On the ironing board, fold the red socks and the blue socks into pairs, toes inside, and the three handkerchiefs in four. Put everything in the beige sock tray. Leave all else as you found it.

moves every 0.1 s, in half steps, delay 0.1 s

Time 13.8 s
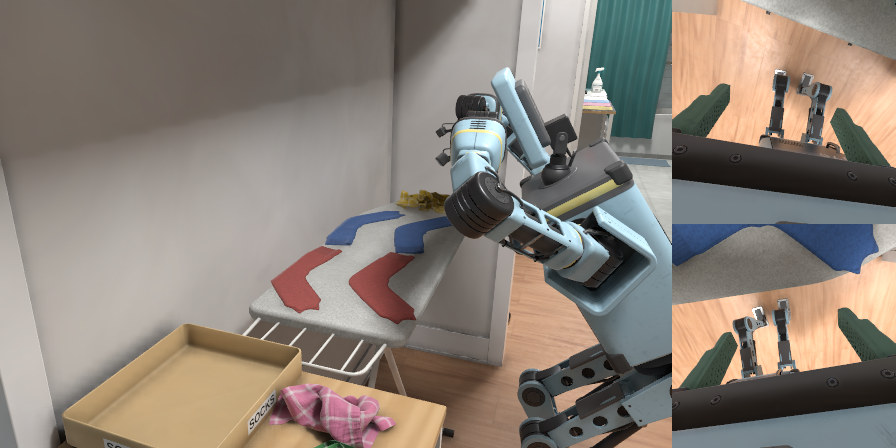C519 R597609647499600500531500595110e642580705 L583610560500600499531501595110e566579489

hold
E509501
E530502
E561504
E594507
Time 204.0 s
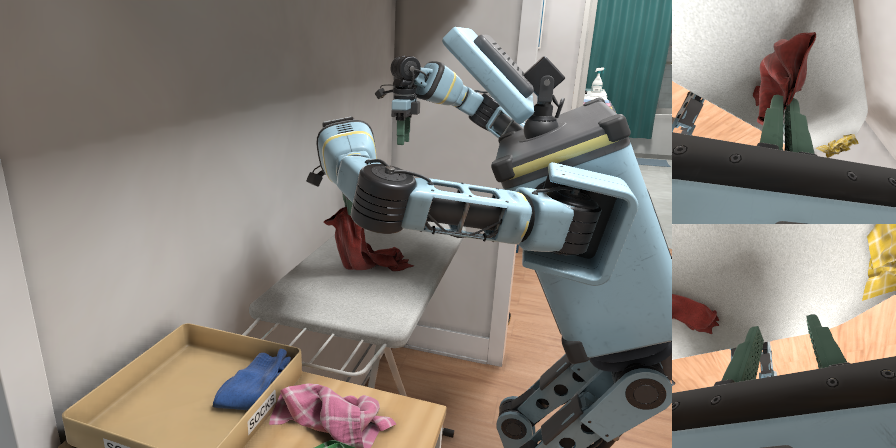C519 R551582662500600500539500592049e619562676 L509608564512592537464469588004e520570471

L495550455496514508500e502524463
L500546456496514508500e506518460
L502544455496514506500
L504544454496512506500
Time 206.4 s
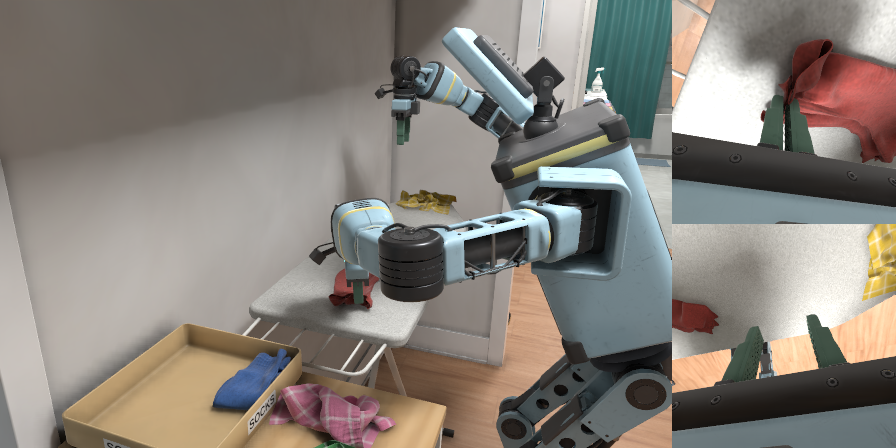C519 R551582662500600500539500592049e619562676 L513647527507597524499476597004e528587440

hold
hold
R501504485500502500500e502494499
R502508470500504500500e506488498
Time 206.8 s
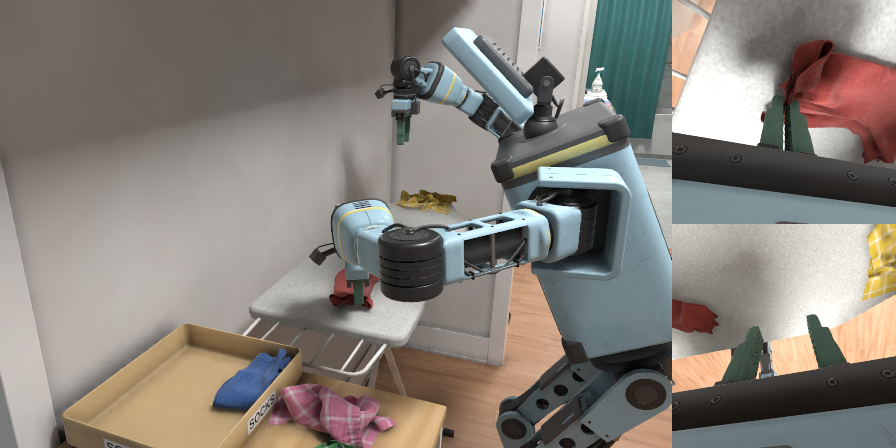C519 R551582662500600500539500592049e619562676 L513648527507597523499477597004e528587440

R504510461498506501500e508484497
R504514454498508501500e508486497
R504518448498508501500e503488497
R503524440498510501500
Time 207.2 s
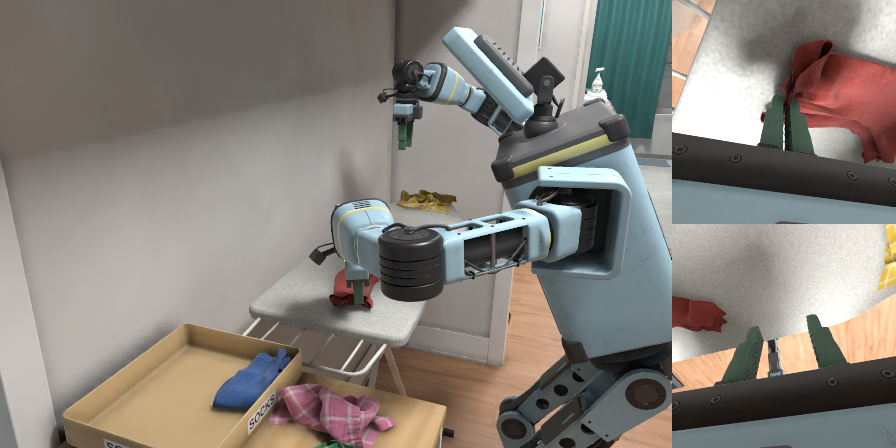C519 R552584654499600500543501590049e621559676 L513648527507597523499477597004e528587440

R504528431499512503500
R504534423496514501500
R502544417496516501500
R500552413496516501500
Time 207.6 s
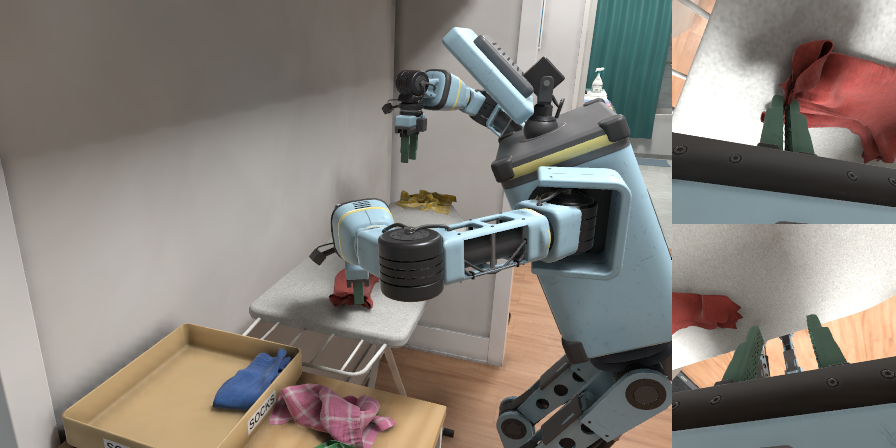C519 R553592636498600498552503585049e619559675 L513648527507597523499477597004e528587440

R500558413496518501500e468498487
R497562415497520503497
R494566418497520503500
R491570423494518502500
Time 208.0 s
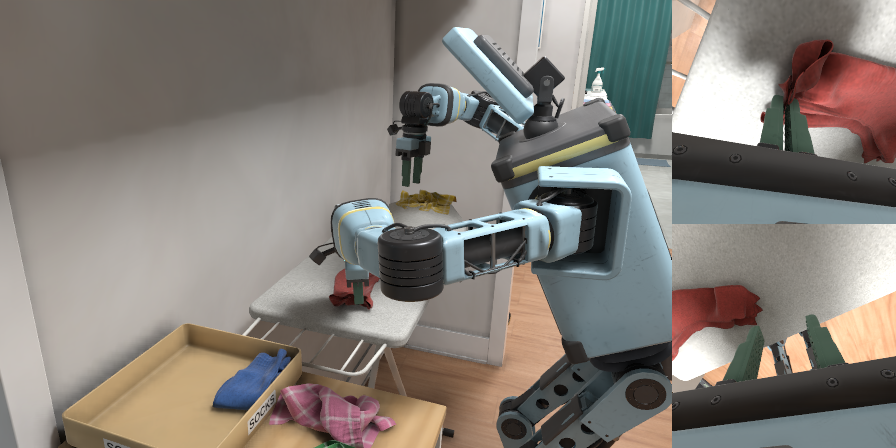C519 R552606617496600497564505577046e612559673 L513648527507597523499477597004e528587440

R487570430494518502500
R486568439497518503500e453512478
R485566448497516503500e457514479
R485562456497514503500e463520483
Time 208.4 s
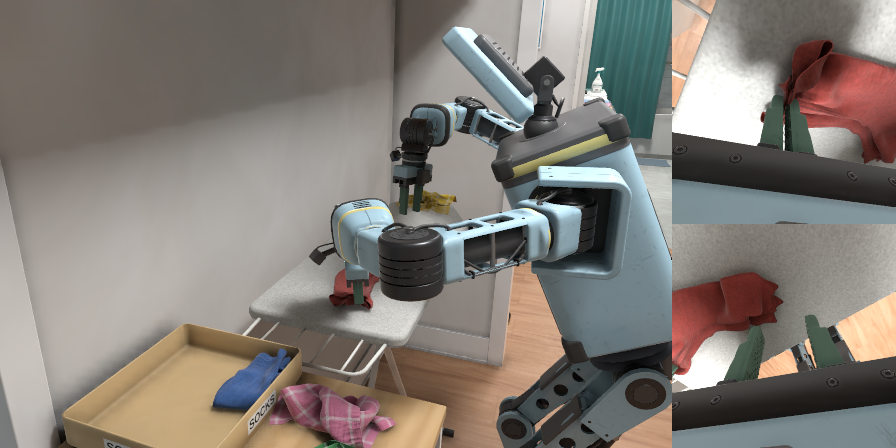C519 R550621602494600495573508567046e600562668 L513647527507597523499477597004e528586440

R489558466497512503500e466520482
R489550472497510503500e472520486
R491546480499508503500
R490542484498506501500
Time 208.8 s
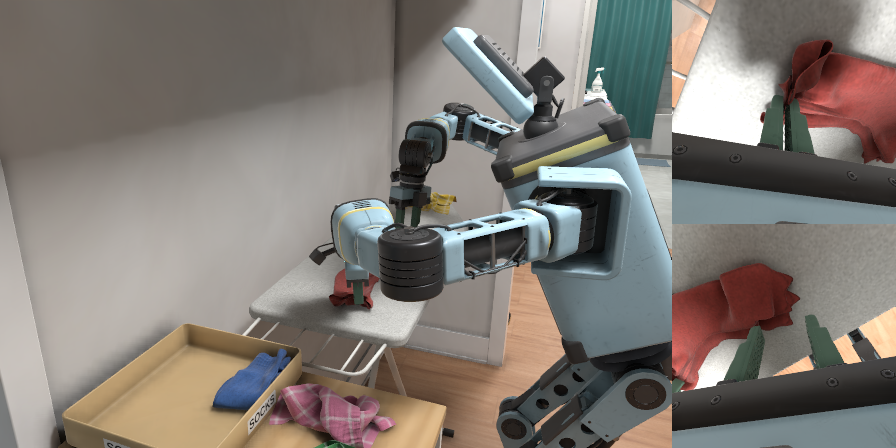C519 R547634595492599493579511560046e593567664 L513648527507597523499477597004e528587440

R491532486498506501500
R494528489499506503500
R496516495
R499506498500500500500
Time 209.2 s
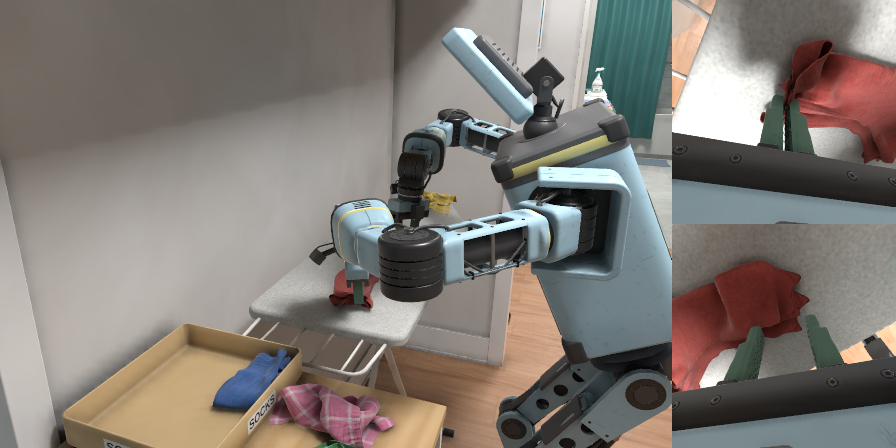C519 R545641592490599493581512557046e589571662 L513648527507597523499477597004e528587440

hold
hold
hold
R502512506
R504528511499500503500
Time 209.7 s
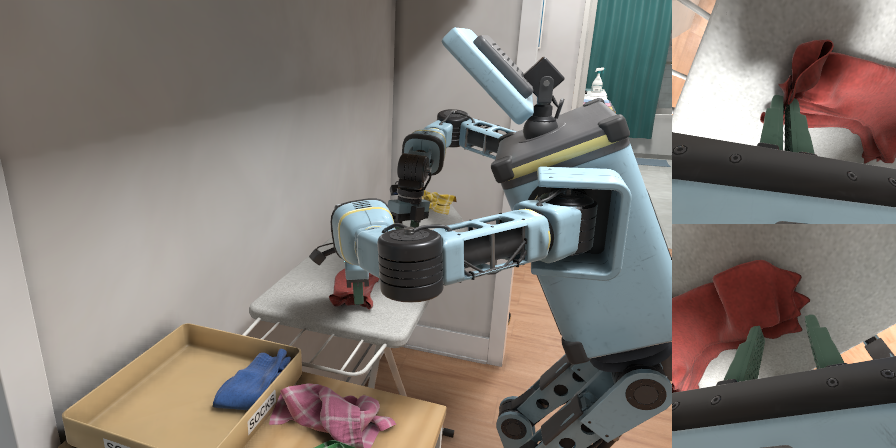C519 R545641592490599493581512557046e589571662 L513648527507597523499477597004e528587440

R504536513
R504532511
R504518507
R503506501
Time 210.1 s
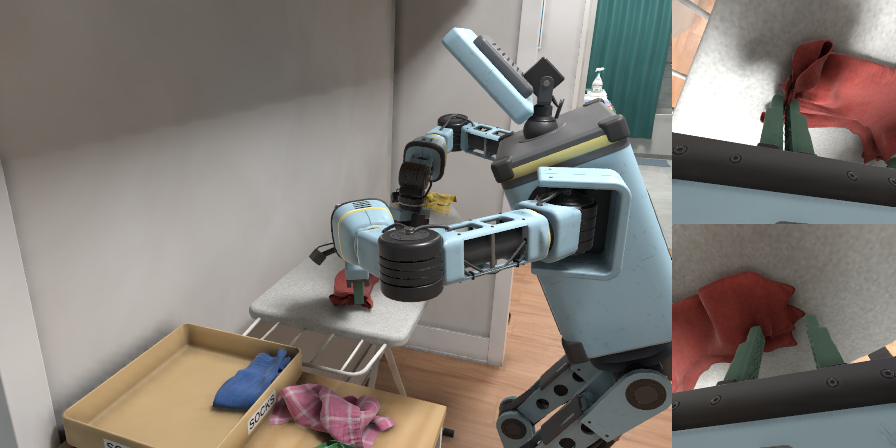C519 R546648595489599492581513557046e590575664 L513648527507597523499477597004e528587440

hold
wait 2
R500502500
R500504500
R498506501
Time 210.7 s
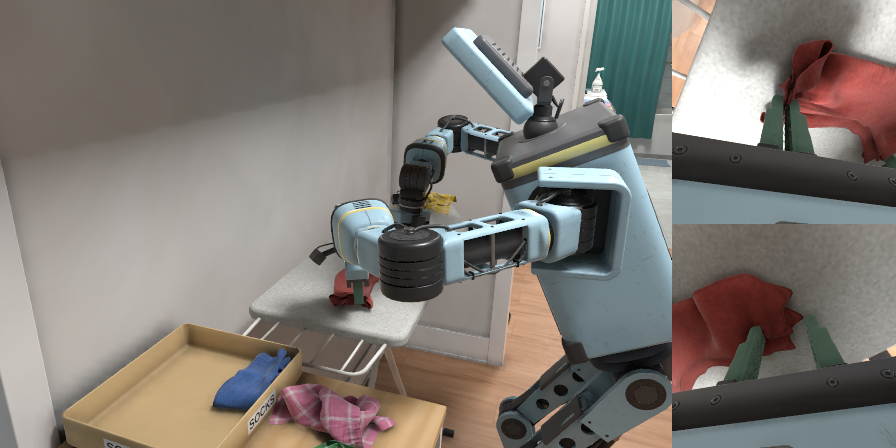C519 R546648595489599492581513557046e590576664 L513648527507597523499477597004e528587440

R498506501
R499504498
R499504498
R500506500
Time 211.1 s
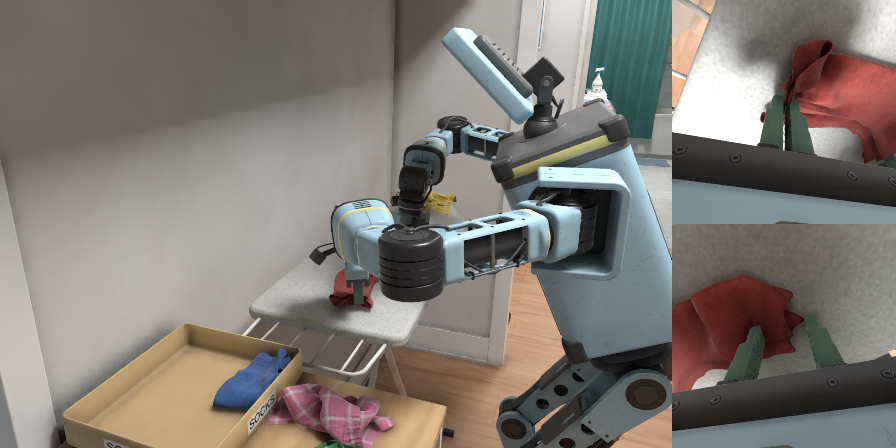C519 R546650595489599492581513557046e590577664 L513648527507597523499477597004e528587440

R500506500
R500504500
R500504500
R500506500
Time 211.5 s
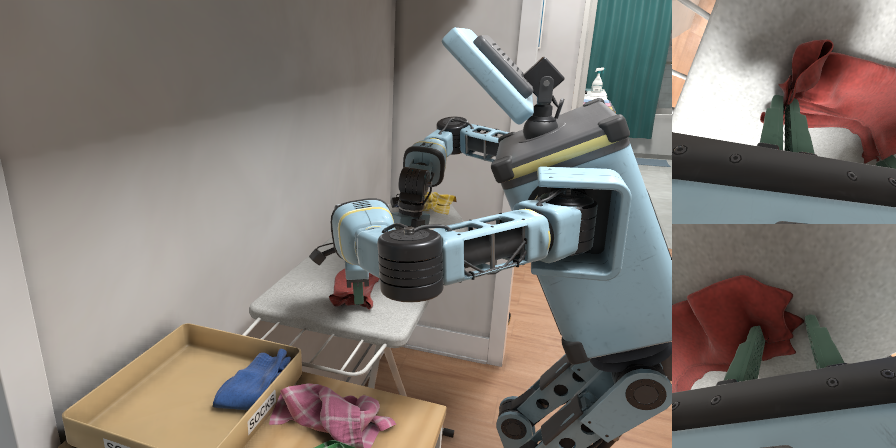C519 R546651595489599492581513557046e590577664 L513648527507597523499477597004e528587440

R497506499
hold
R498506501498500501500
hold
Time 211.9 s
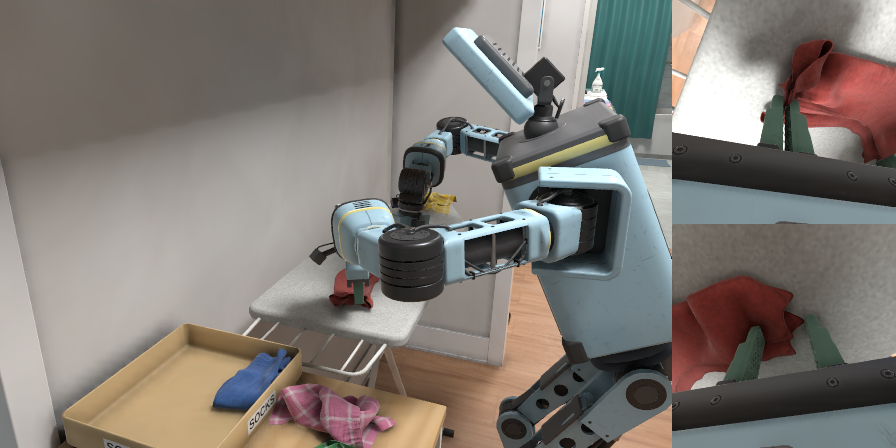C519 R546651595489599493581513557046e589577664 L513648527507597523499477597004e528587440

hold
R497506499501500502493
hold
R495506497498500501490
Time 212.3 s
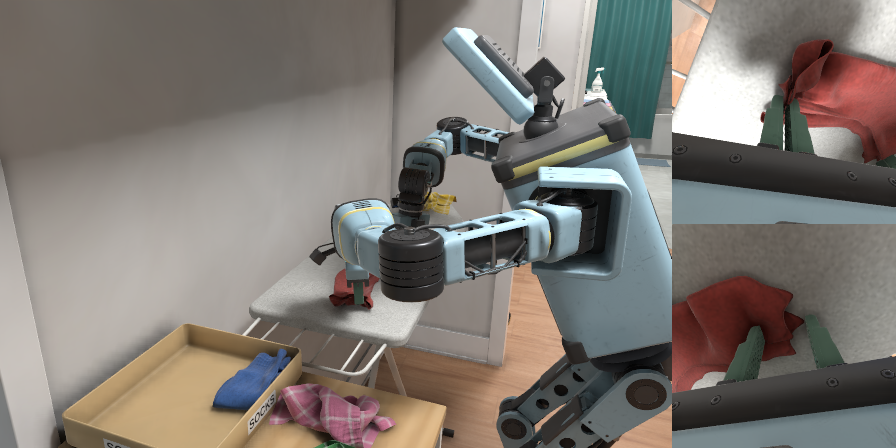C519 R546651595489599493581513557042e590577664 L513648527507597523499477597004e528587440

R492504496
R492504494498500501494
R494504494
R494504496500500500493
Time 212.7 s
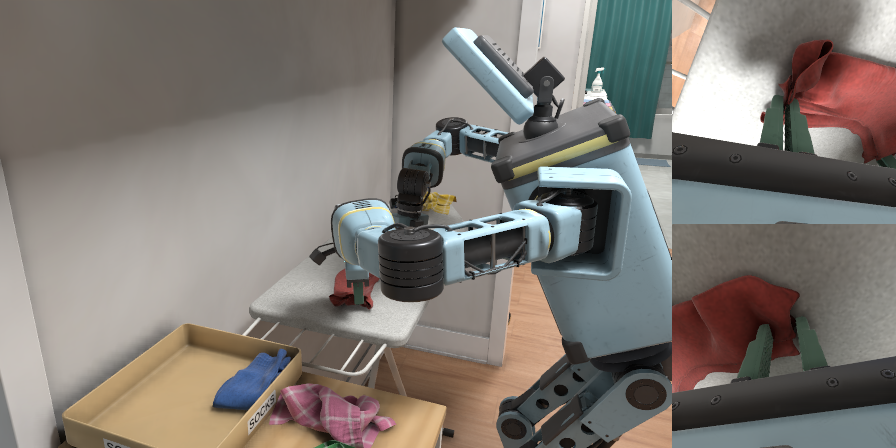C519 R545651594489599492581513557027e589578663 L513648527507597523499477597004e528587440

R494504496
R494504496500500500493
R494504496
R495504497500500500495
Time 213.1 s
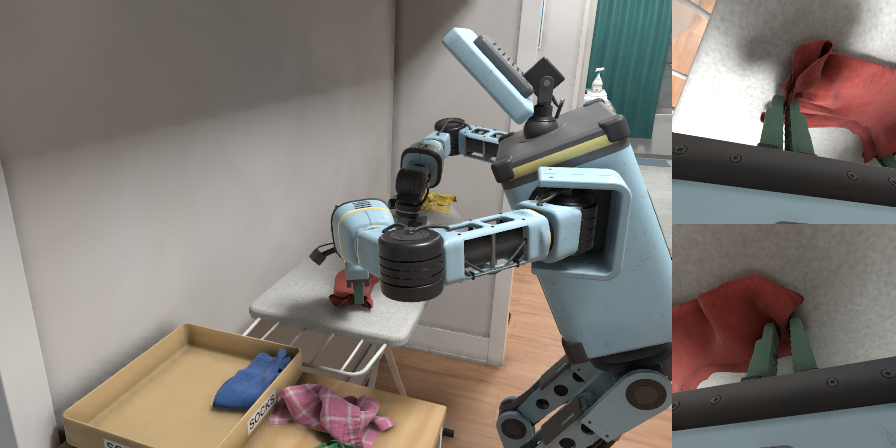C519 R544651593489599492581514557014e588578662 L513648527507597523499477597004e528587440

R494504496
R494506496500500500495
R494506496
R494506496
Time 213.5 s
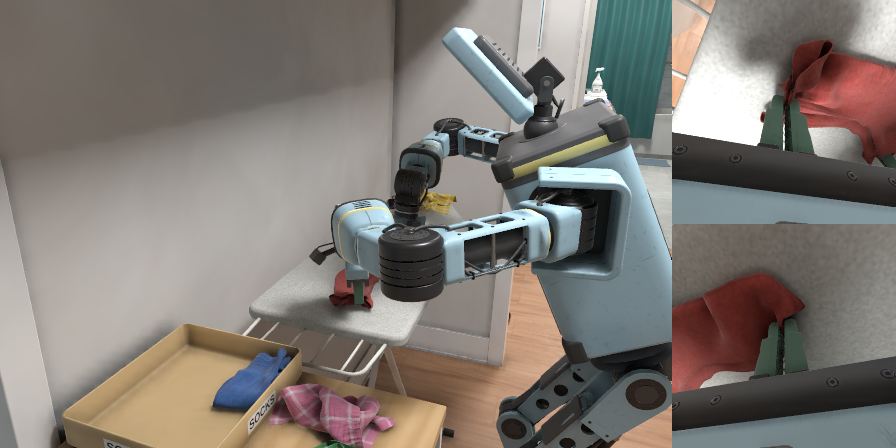C519 R543651593489599492581514557004e587578662 L513648527507597523499477597004e528587440

R495504497
hold
hold
hold
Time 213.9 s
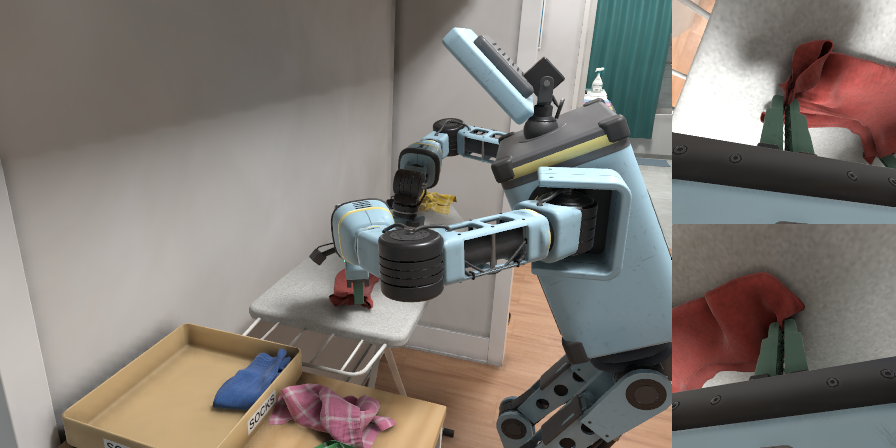C519 R542651592489599492581514557004e586578661 L513648527507597523499477597004e528587440

R503496501
R506490504
R511484509
R517480513
R525482517
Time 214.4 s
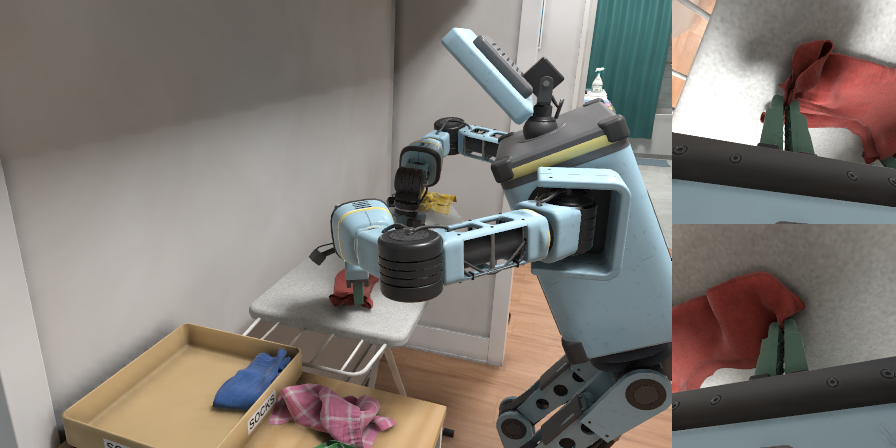C519 R543649593489599492581514557004e588577662 L513648527507597523499477597004e528587440

R530486521
R530490521
R528494520
R522498516
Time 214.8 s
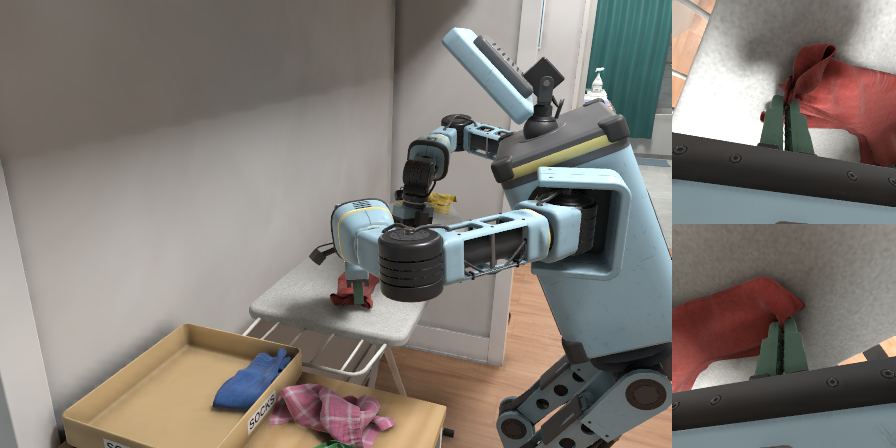C519 R549646597488599492581514557004e594576667 L513648527507597523499477597004e528587440

R516500511
R509500508
hold
hold
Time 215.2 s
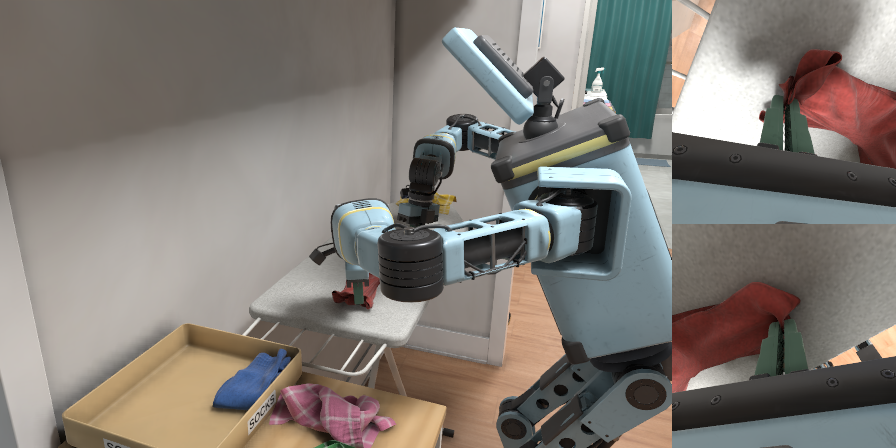C519 R553645600489599492581514557004e598576670 L513648527507597523499477597004e528587440

hold
hold
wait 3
L499502496499502509520
L499504492494506515500
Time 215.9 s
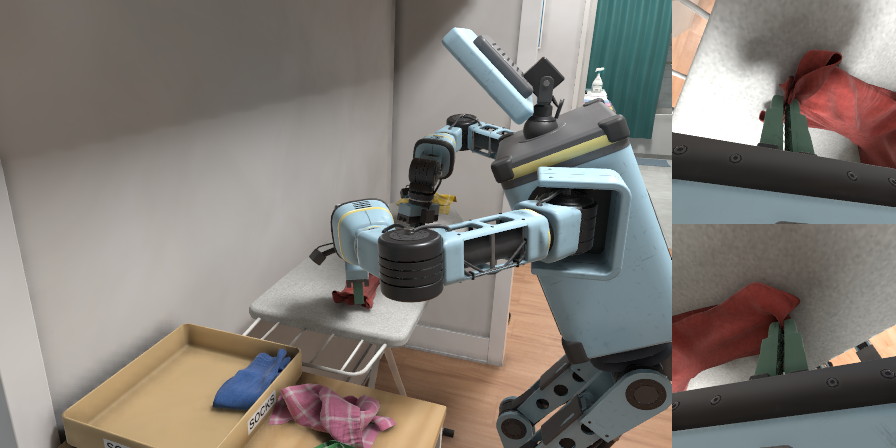C519 R553646600489599492581514557004e598576670 L513648527507597523500477597004e528587440

L500504487489506512500
L499504485487504504500
L499506479484504501500
L497506473484504501500
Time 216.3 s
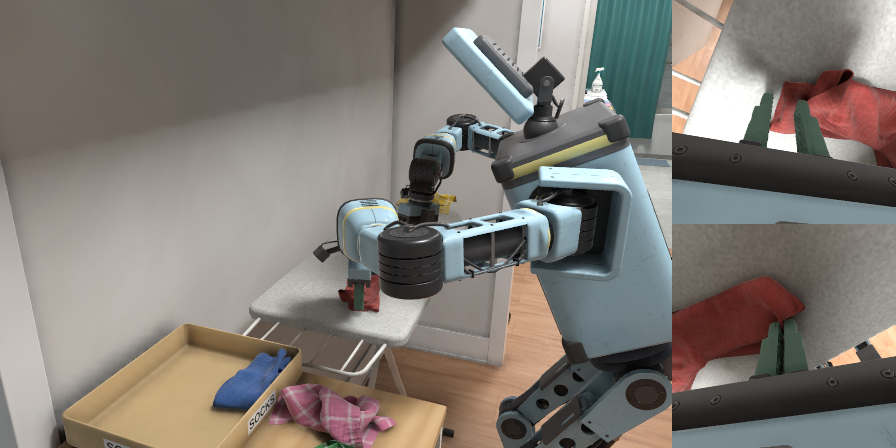C519 R553646600489599492581514557004e598576670 L513649524501599515505485599024e528586440

L497504467484504501500
L499502465481502500500
L498500463483500499500
L497498465485500501500
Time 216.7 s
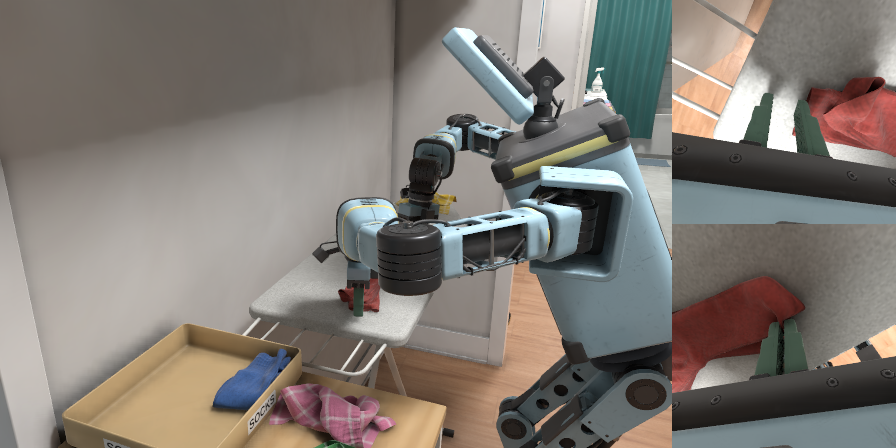C519 R553645600489599492581514557004e598576670 L513649517500600502507498600024e528585441

L498488469
L499474471498500501506
L499456473504500501500
L497444472506500500508e523474467
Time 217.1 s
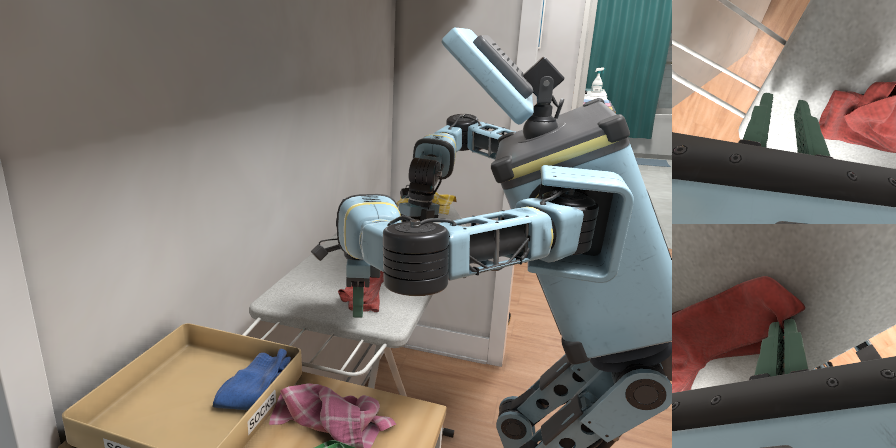C519 R553646600489599492581514557004e598576670 L512645510500600497507503600030e530583437

L489446466508500499500
L482458458508502499503
L480464454508502497500
L478462455508502497503
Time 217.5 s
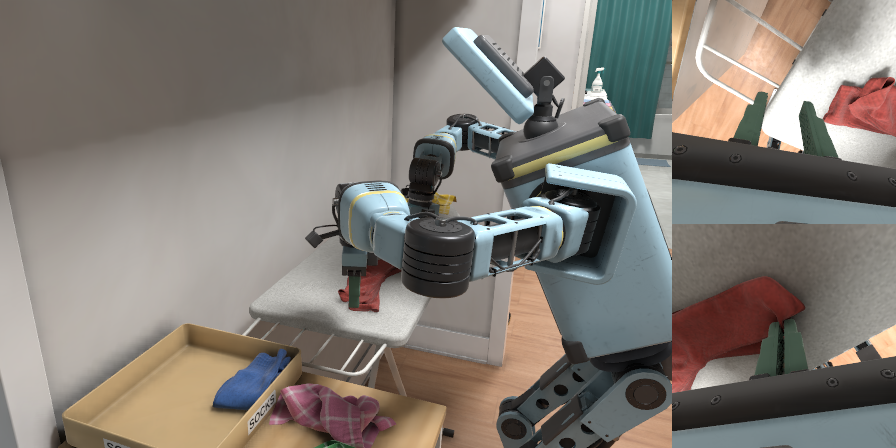C519 R553646600489599492581514557004e598576670 L509634501500600504508496600036e536579429

L478462454506502500500
L478462454506502500503
L478462454508502499500
L480466458508502499500
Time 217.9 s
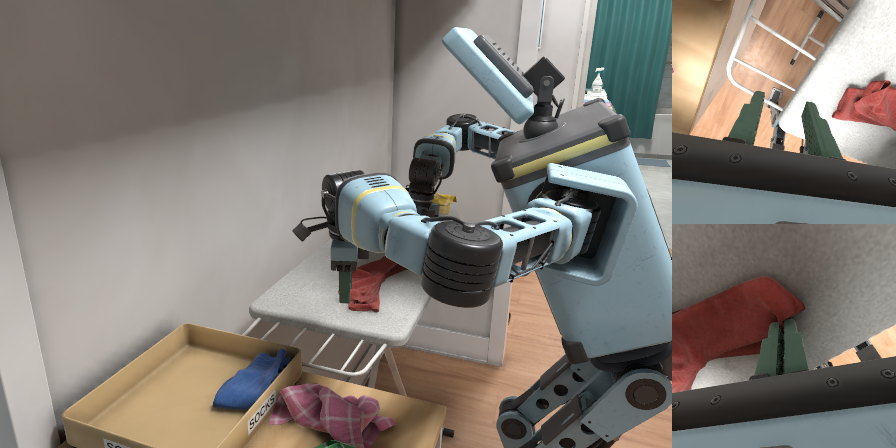C519 R553646600489599492581514557004e598576670 L505626491501600509510491599042e542578421

L487478475
hold
L500500500
hold
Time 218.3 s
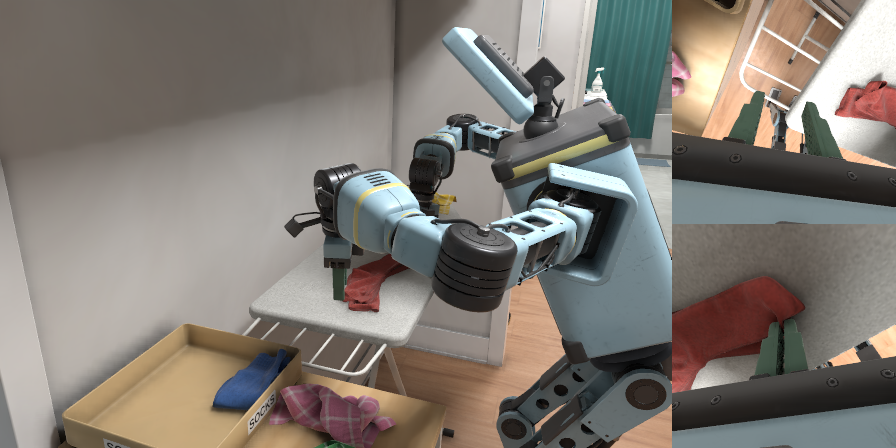C519 R553646600489599492581514557004e598576670 L502622487501599512510488599042e546578418

hold
R497494497502500499500
R494490494503498497500
R490486491503498495500
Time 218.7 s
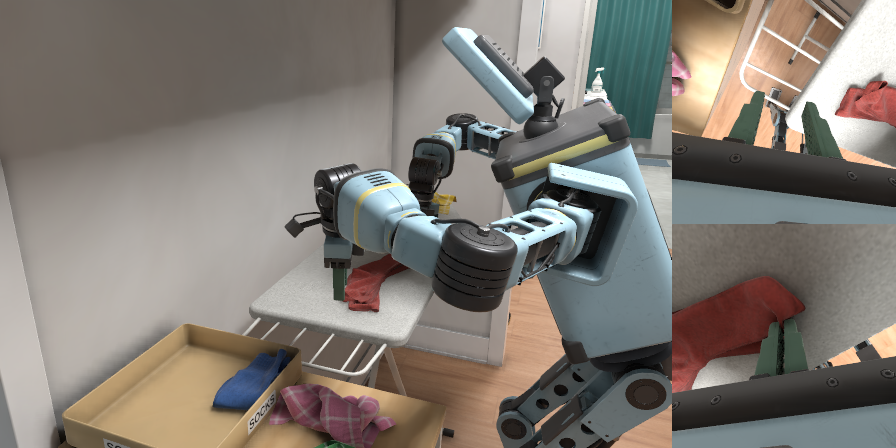C519 R553645600489599493581513557004e597575669 L502622487501599512510488599042e546578418

R490484489503498495500
R487484487504496494500
R485482486504494494500
R479480482506494494500
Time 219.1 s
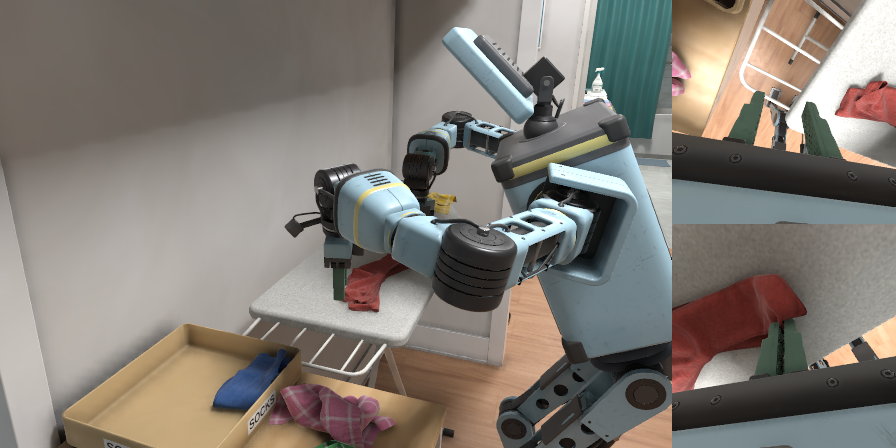C519 R550641597494600495580508560004e593573666 L502622487501599512510488599042e546578418

R476478479508494491500e463476466
R472478473507492489500
R467480471509492489500
R465480470513488487500
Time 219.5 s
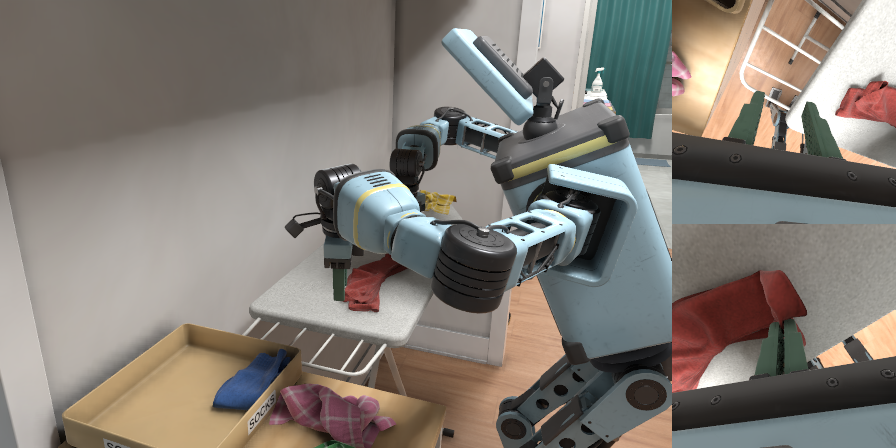C519 R544636592501600501577499564004e585569658 L502622487501599512510488599042e546579418

R463482466517484482500
R462488462519484481500
R463496460519484481500
R469504458519484481500
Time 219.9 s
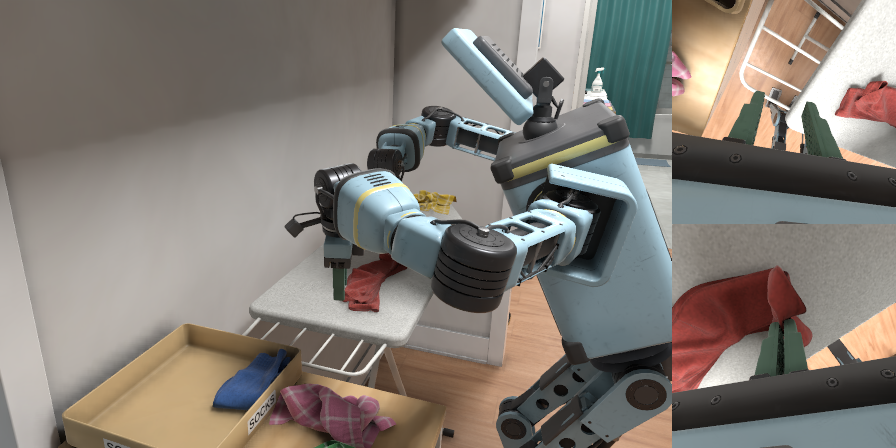C519 R536633584513598514568481571004e573567642 L502622487501599512510488599042e546579418

R471510457520484483500
R472514461518486485500
R475518464515488489500
R479522469514490491500
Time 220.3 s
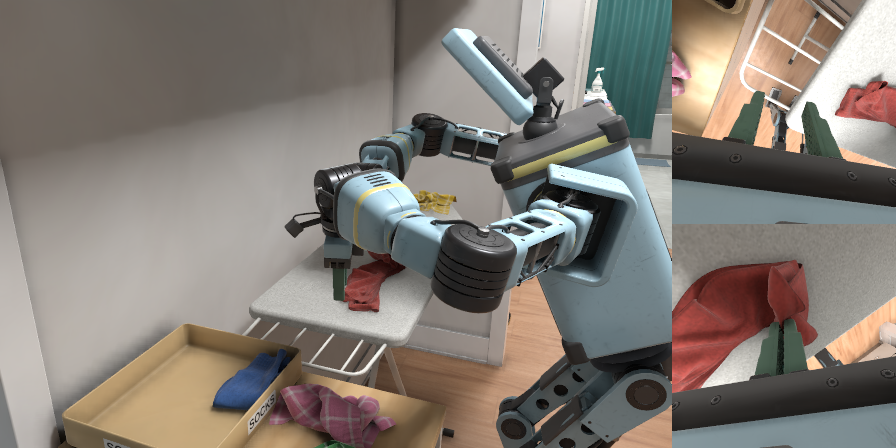C519 R529635575523593530557462573003e563569622 L502622487501599512510488599042e546579418

R483524474512490492500
R486524477509492495500
R488522483505496496500
R489520487503498497500
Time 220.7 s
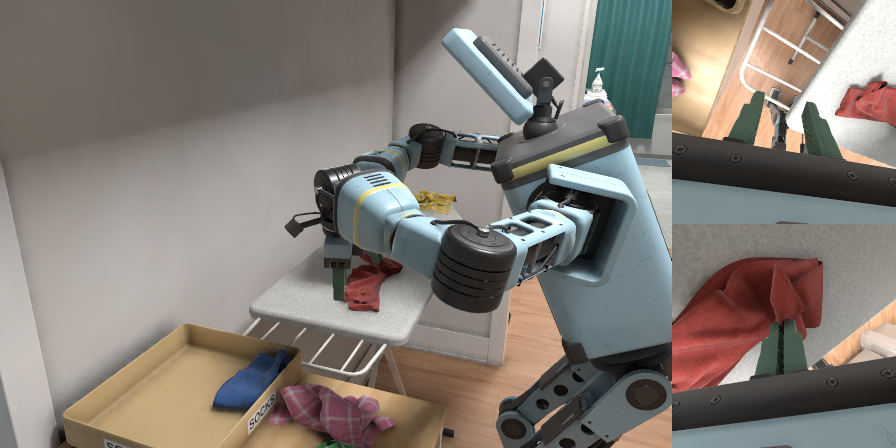C519 R526640570526588539550453573003e559574608 L502622487501599512510488599042e546579418

R492518490504498499500
R496516493504498499500
R496514495
R497510497502498499500
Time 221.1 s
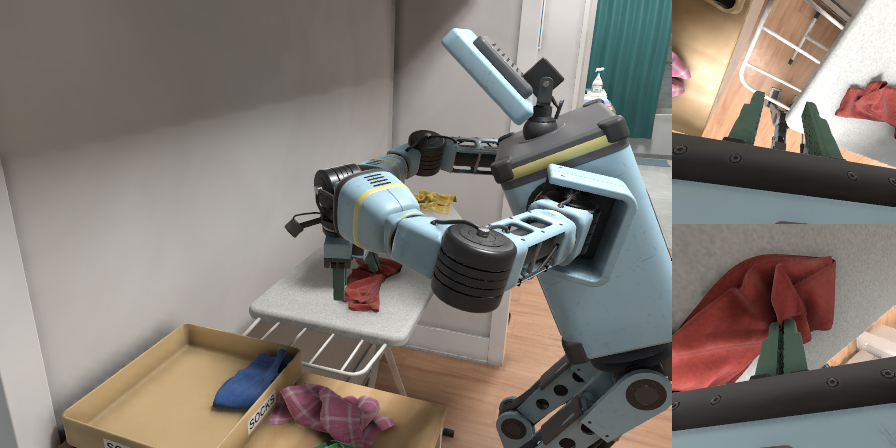C519 R524644567527587541548450572003e558578602 L502622487501599512510488599042e546579418

hold
hold
hold
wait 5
R499500498496500501521
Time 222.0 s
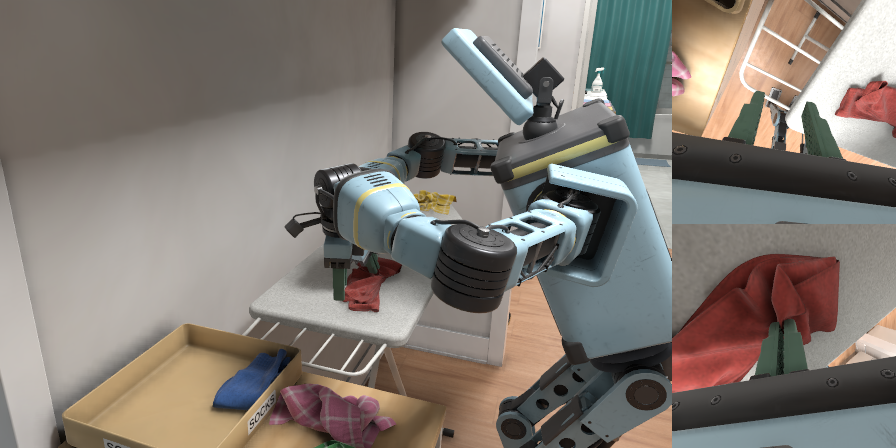C519 R524645567527587542547450572003e558579600 L502622487501599512510488599042e546579418

R496500495491500503500
R496498493489500506500
R496498493488500508500
R492502488484502510500
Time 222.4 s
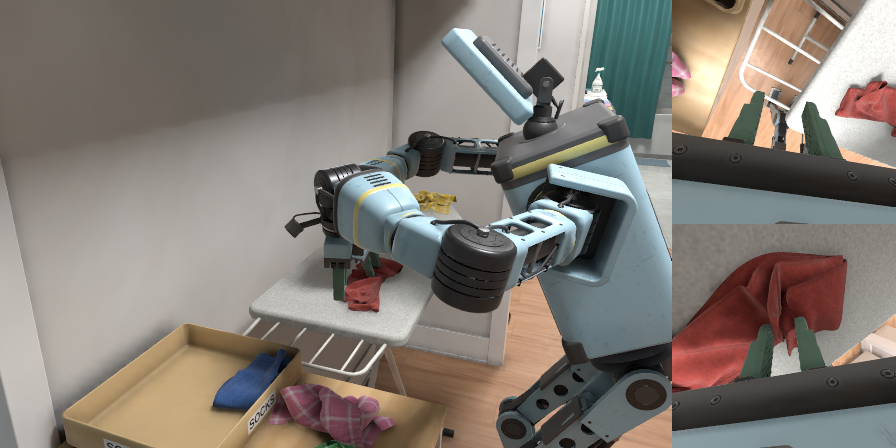C519 R523645566525589538548455575024e559578603 L502622487501599512510488599042e546579418

R487504481479502513500e502494525
R484504476478500516500e504490526
R480504473478500516500
R482506472477500514500
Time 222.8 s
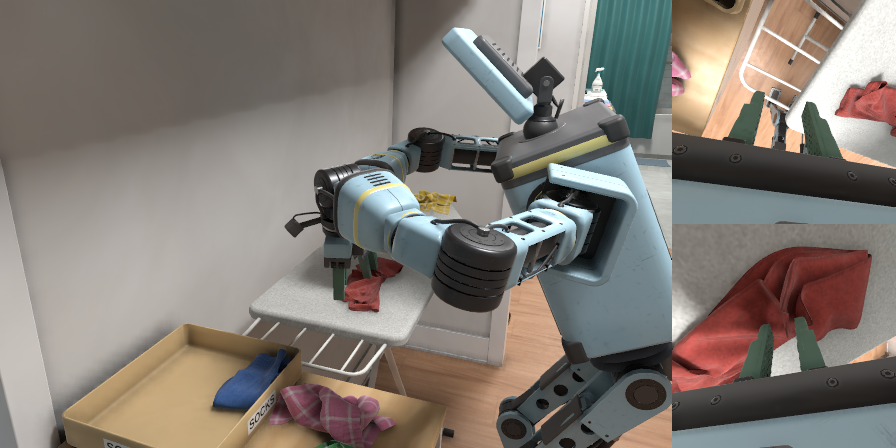C519 R520645562516596524552471580024e559577608 L502622487501599512510488599042e546578418

R482504472477500514500
R480502473477502514500
R480498473475502515500
R484492476477500514500
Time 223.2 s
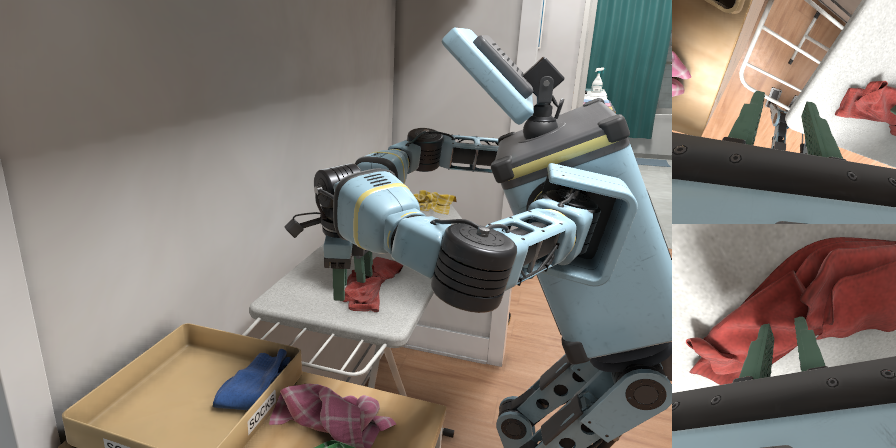C519 R516646556505600507554491583024e560578613 L502622487501599512510488599042e546578418

R487482481481500513500
R492466490487498511500
R497452499492496507506
R509442514495494504500
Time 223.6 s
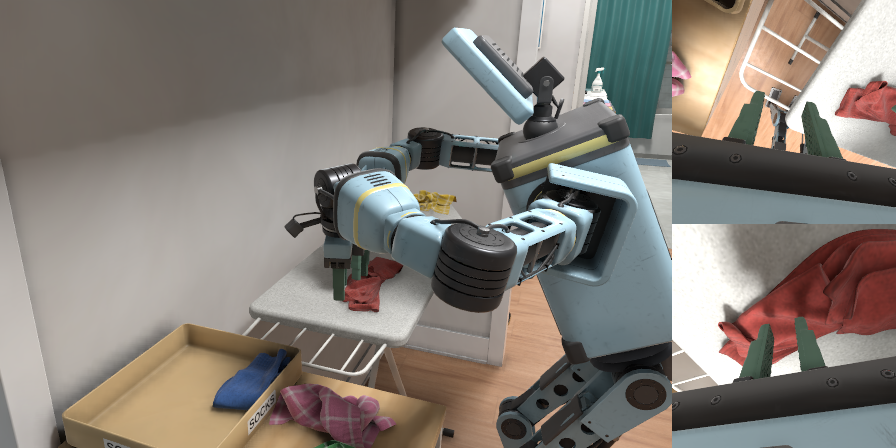C519 R514642552496600493554508584024e561577618 L502622487501599512510488599042e546578418

R518440530498492501500
R520458535
R515482533502496499500
R515492537501496497500
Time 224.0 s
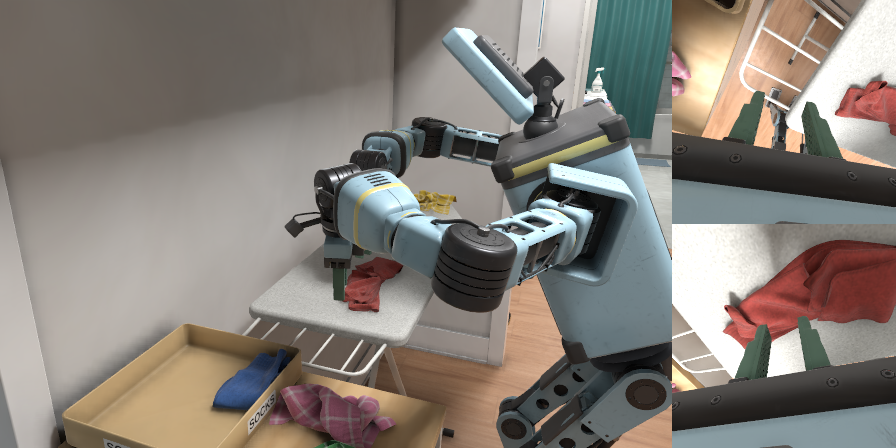C519 R517631557494599490550511586030e564571626 L502622487501599512510488599042e546578418

R517492543501496497503 L501502504
R522490552502494499500 L506506525500502500500
R526488559504494499500e527484548 L514512548500504500500e479492520
R527486569504494499500e532480552 L518514559500504500500
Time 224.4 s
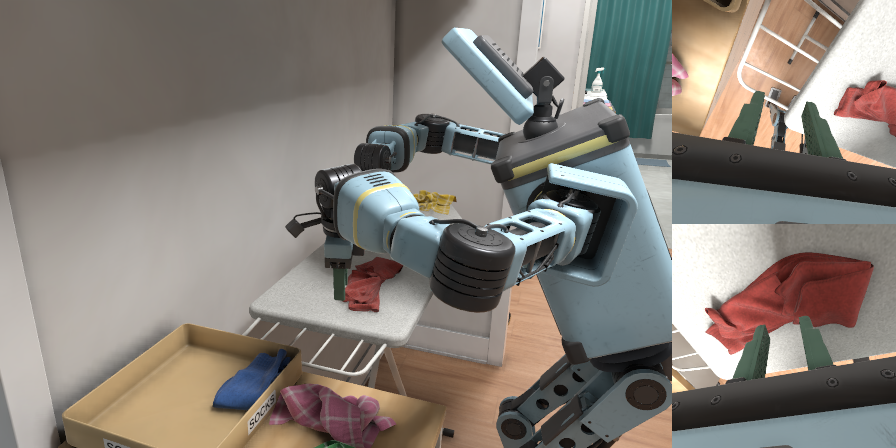C519 R521629566496600491547510588033e568570635 L503623489501599512511488599042e545578419

R530486576504494499500 L516516560500504500503
R534484583504492499500 L517518558
R537482587504492499503 L518514559500504500500
R538482588503492497500 L518514559
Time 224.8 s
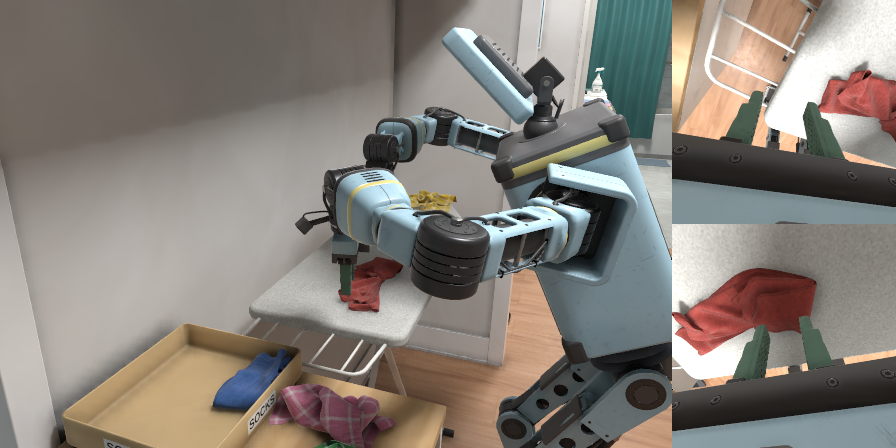C519 R527625583497600494542507590033e576567648 L507626502502599512513488598045e538578426

R536482589503492497500 L517516558500504500500
R534484583506492498500e557492550 L515516558e473496539
R532484578506494498500e555490545 L515516556500504500500e474496541
R530486570504494499500e551496538 L512520542e480504530
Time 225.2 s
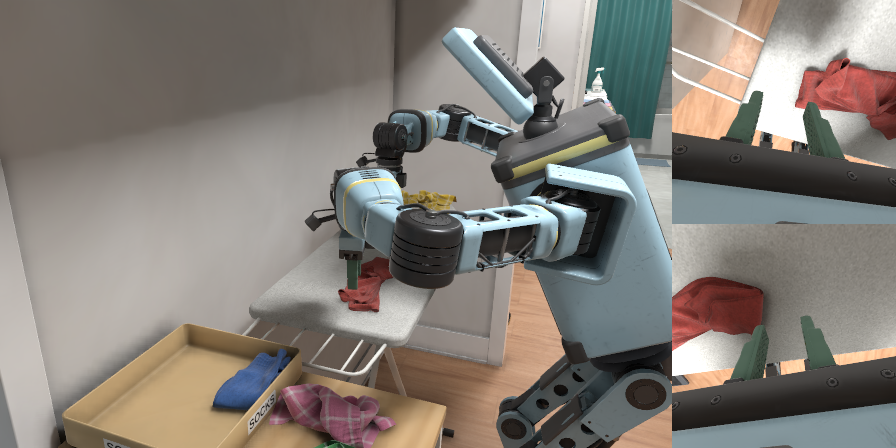C519 R536621602498600496537504593036e589566661 L511630515502599512516488598045e531577435

R525488561502494499503 L509526527e487508523
R522490554503496497500 L507530521e489510518
R519490544503496497500 L507530521e491510516
R515492539502496499500 L507530521
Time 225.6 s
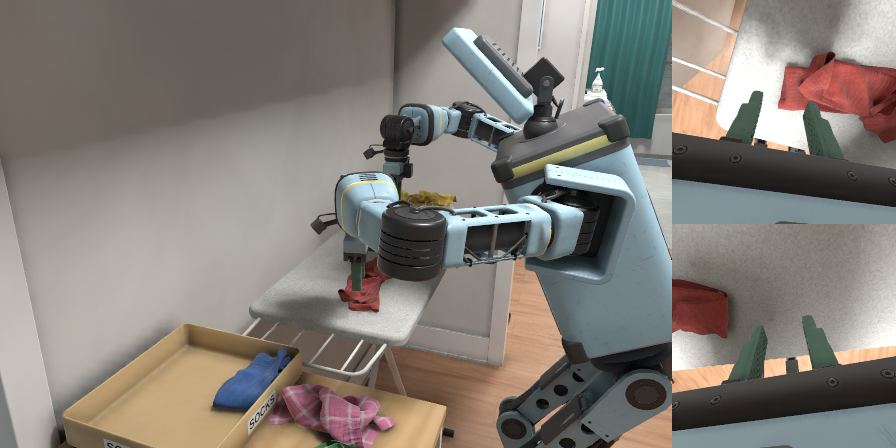C519 R542618616499600498533502594039e600566669 L513635523502599511518488598045e528579441

R513494532 L506526519
R506496519 L504518511
hold
R499500498
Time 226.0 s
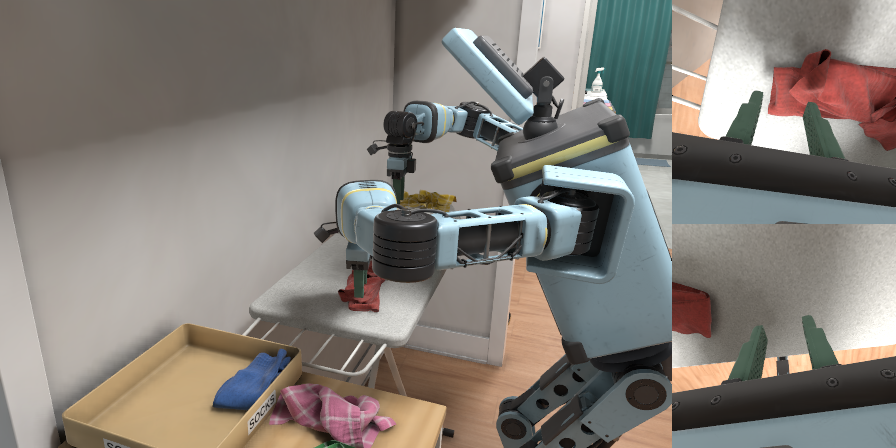C519 R544617623500600499531501595039e605567672 L514640527502599512518488598045e526581444

hold
hold
hold
L499516504502498499505
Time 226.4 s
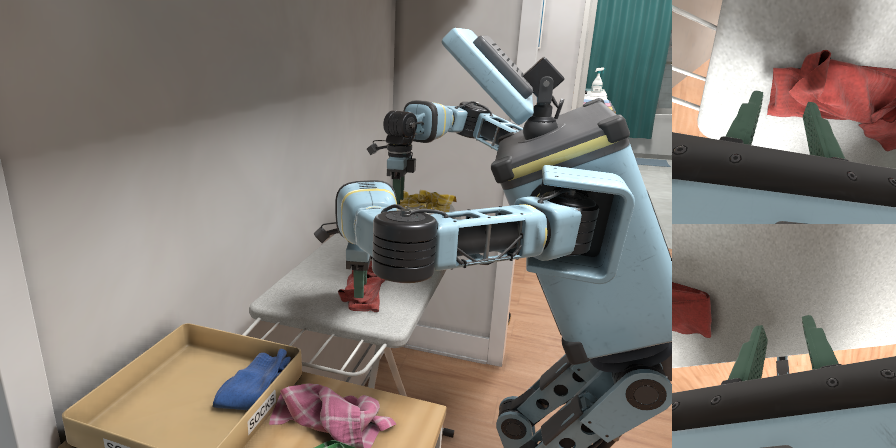C519 R544617623500600499531501595039e605567672 L514641526502599512517488598045e526581444

L499534509502498499509
L499540511500498500500
L499534511
L500522506500498500500
